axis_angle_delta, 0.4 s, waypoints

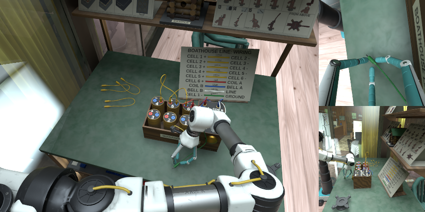R 357 -368 42, -25 23 -94, 68 -65 -34, 22, tips 0 -17 199, 15 9 200, -15 9 199. Base. Camera -65 -389 992, 60 14 -78, 19 -98 -3

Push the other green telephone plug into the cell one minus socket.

position: -0.7 0.3 -2.7; rotation: 0.02 -0.03 -1.00 2.8; gripper: 2.2; thumb: 0.0 0.0 0.0; index: 0.0 0.0 0.0; middle: 0.0 0.0 0.0
base: 0.0 0.0 0.0
